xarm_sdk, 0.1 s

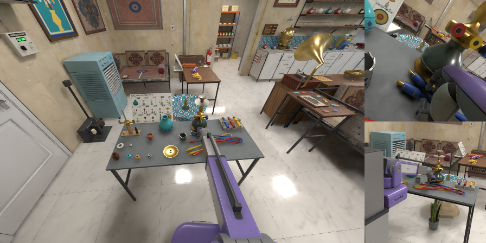R 828 73 16, 14 13 -98, 99 -6 14, 6, tips 18 30 104, 18 65 105, 6 36 87, -9 31 79, -18 32 70. Base. Camera 41 176 858, 76 4 -65, 5 -100 0
arm.set_servo_cartesian([828.0, 72.8, 16.5, 172.2, -7.8, 87.8])
arm.set_gripper_position(51)
arm.move_thumb(17.7, 29.8, 104.3)
arm.move_index(18.2, 64.8, 104.8)
arm.move_middle(6.4, 36.0, 86.5)
arm.move_ring(-8.8, 31.2, 78.5)
arm.move_little(-18.1, 32.4, 69.9)
base.move(0.0, 0.0, 0.0)

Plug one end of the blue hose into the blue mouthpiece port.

arm.set_servo_cartesian([827.6, 74.5, 2.2, 172.1, -7.9, 87.9])
arm.set_gripper_position(50)
arm.move_thumb(17.7, 29.6, 104.3)
arm.move_index(18.2, 64.8, 105.0)
arm.move_middle(6.3, 36.0, 86.6)
arm.move_ring(-8.9, 31.8, 77.7)
arm.move_little(-18.0, 32.6, 70.4)
base.move(0.0, 0.1, 0.0)
